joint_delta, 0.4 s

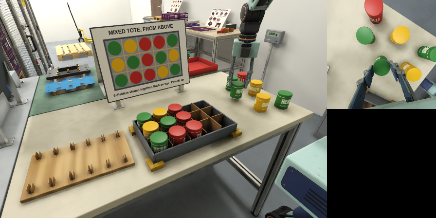R joints 11 38 -10 97 9 46 20, 525 -166 93, 0 0 -100, -70 -71 0, 53. Torso joints 375. Base. Camera -17 454 436, 77 -35 -53, -43 -90 -4

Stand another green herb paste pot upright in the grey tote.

R463413488508480579539492 B500500500
